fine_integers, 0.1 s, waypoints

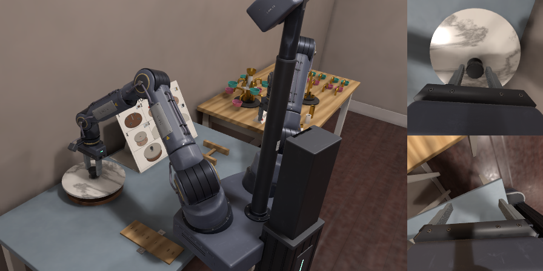R 346 -515 142, 0 0 -100, -99 11 0, 110. L 557 284 95, 0 0 -100, 97 24 0, 50. Base. Camera -565 805 963, 62 -61 -50, -67 -74 7
34566,-51511,14238,-20987,23322,42,11000,55663,28360,9518,-19402,-24684,13,5009,0,0,0

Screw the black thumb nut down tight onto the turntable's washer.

34595,-51446,14274,-20964,23310,71,11000,55654,28380,9410,-10949,-29415,-5,5008,0,-22,0
